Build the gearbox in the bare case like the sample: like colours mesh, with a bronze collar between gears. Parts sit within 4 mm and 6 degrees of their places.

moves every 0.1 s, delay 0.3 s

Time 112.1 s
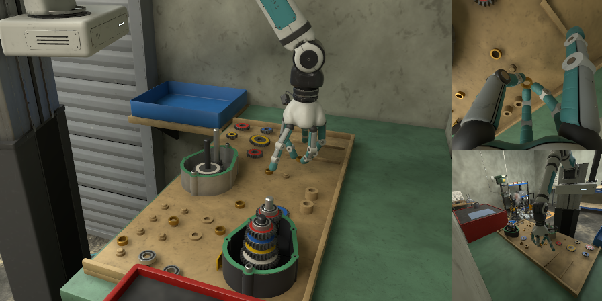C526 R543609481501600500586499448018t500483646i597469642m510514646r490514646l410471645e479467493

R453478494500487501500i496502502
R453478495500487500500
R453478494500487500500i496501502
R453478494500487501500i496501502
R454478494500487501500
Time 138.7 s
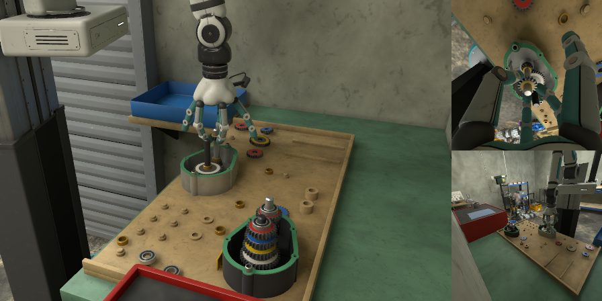C526 R494602485500600499477499403031t500478647i589471645m514520647r486519646l409471645e462443493

R499513499
R499507500t500505497m498494497r502497498l501500500
Rt500502499m499498499r501499499
R499500500t500499500m500501500r499500500l499500500
Rm500501500r499501500l499500500
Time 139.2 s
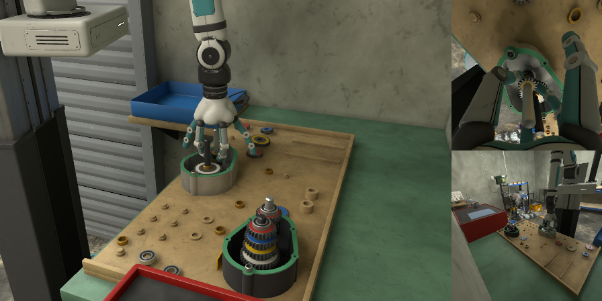C526 R494612485501600499477499403031t500477647i589471645m514520647r486519646l409471645e468451492

Rt500499500m501501500
Rm501501500r499501500
Rt500497500m502502500r498502500
Rm502503500r498503500
Rt500497500i507498496m501501500r499502500l494498496
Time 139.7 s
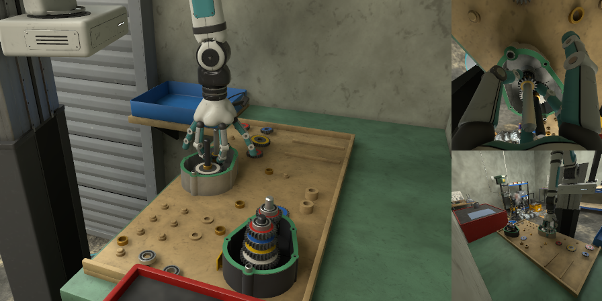C526 R494612485501600499477499403035t500475647i589471645m515521647r485521646l409471645e469451492

Ri513496492l488496493
Ri518494488l487496492
Ri515495490l488496491
Ri512496491
Rl494498495
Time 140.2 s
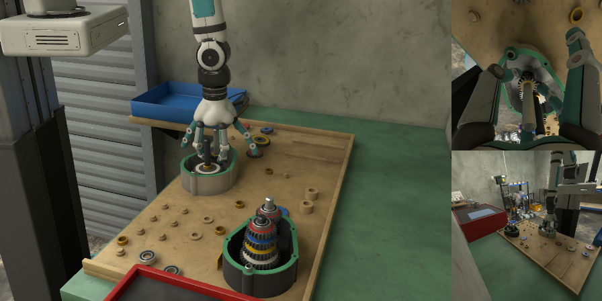C526 R494612485501600499477499403040t500472647i600468639m517523647r484523646l398467639e469451492

Ri503499497l495498496
R499498499i502499498
R499490499l496499497
R499481500i503499497l496499496
R499470500i501500498
